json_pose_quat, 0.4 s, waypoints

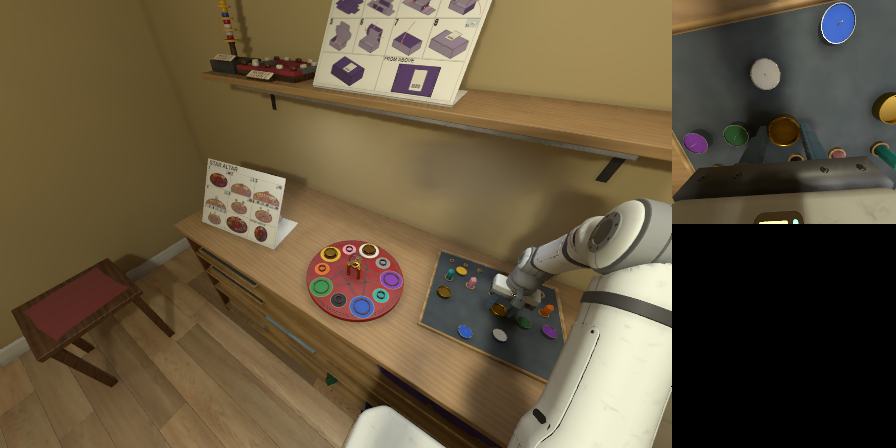R 614 -19 43, 1 0 -100, -1 100 0, 45. Base. Camera -5 196 743, 63 42 -65, 55 -83 0
{"arm": {"position": [0.614, -0.019, 0.043], "rotation": [0.005, -0.003, 1.000, 0.001], "gripper": 0.045}, "base": [0.000, 0.000, 0.000]}

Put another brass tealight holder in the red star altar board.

{"arm": {"position": [0.553, 0.122, 0.083], "gripper": 0.036}}
